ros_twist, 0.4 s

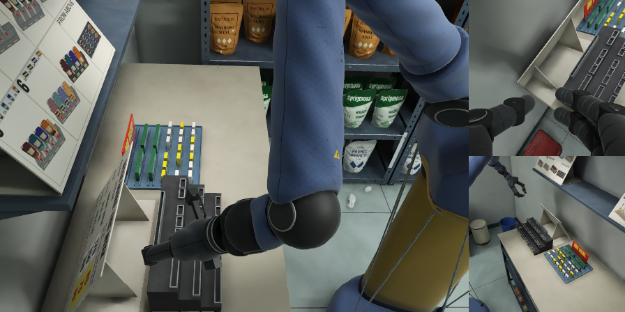R 581 -730 373, -14 -61 -78, -76 57 -31, 26, tips 0 -28 177, 15 21 178, -15 21 178. Base. Camera 947 -506 1037, -69 -20 -70, -32 95 5

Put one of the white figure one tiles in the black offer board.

twist: {linear: {x: -0.027, y: -0.237, z: -0.022}, angular: {x: -0.34, y: 0.23, z: 0.45}}
gripper: {position: 0.013}
thumb: {thumb_x: 0.000, thumb_y: 0.014, thumb_z: -0.005}
index: {index_x: 0.000, index_y: -0.014, index_z: -0.005}
middle: {middle_x: 0.000, middle_y: -0.014, middle_z: -0.005}
cmd_vel: {linear: {x: 0.000, y: 0.000}, angular: {z: 0.000}}
